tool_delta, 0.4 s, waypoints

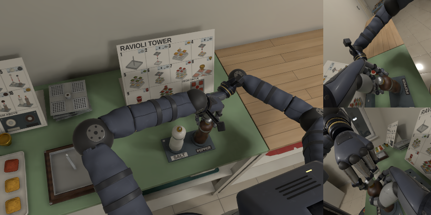R 235 873 468, -11 45 -89, -99 0 12, 31, tips 15 15 124, 15 76 125, 6 45 62, -10 43 56, -22 42 51. L 236 830 462, 0 100 -1, -79 -1 -62, 2, tips 0 -35 124, 29 -60 126, 7 -44 69, -10 -42 62, -22 -40 56. Base. Camera 1015, 6 85 52, 100 -7 0

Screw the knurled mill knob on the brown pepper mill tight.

R500500500500500500485t500519497i502482496m500499501r500500500l501500500 L500500500500500500514t512510500i489491500m500500499r500500500l501500499
